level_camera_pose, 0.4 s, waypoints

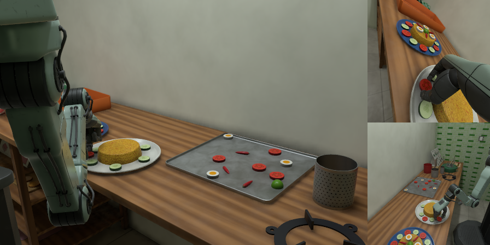R -368 516 1211, 0 100 0, -1 0 100, 21, tips 21 28 149, 20 85 150, 8 52 83, -13 50 73. Base. Camera 547, -1 33 95, 100 4 0
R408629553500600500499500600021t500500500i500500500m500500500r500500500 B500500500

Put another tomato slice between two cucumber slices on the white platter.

R408630553500600500499500600006t500502500i500498500r500500501
